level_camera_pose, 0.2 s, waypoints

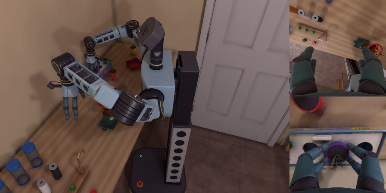R -361 959 1340, 0 100 0, -33 0 -94, 41, tips 19 -29 131, 19 29 131, -19 29 131, -19 -30 131. L -297 695 706, 0 100 0, 3 0 100, 112, tips 19 66 131, 19 -66 131, -19 -66 131, -19 66 131. Base. Camera 1890, 0 67 74, 100 -1 0
R410740585500600500467500406041t500500500i500500500m500500500r500500500 L426674426500600500503500600112t500500500i500500500m500500500r500500500 B500500500

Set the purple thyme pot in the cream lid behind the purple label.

R410740585500600500467500406048t500496500i500504500m500504500r500496500
